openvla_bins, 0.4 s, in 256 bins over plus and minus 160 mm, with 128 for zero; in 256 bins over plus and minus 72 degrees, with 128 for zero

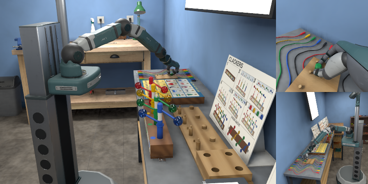R 245 -132 1984, -5 71 71, 98 -8 16, 9, tips 16 28 125, 16 61 126, 6 43 74. Base. Camera 541, -2 -95 -32

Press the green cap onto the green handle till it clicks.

128 123 126 128 128 128 0 129 140 124 129 116 123 128 127 126 128 128 128
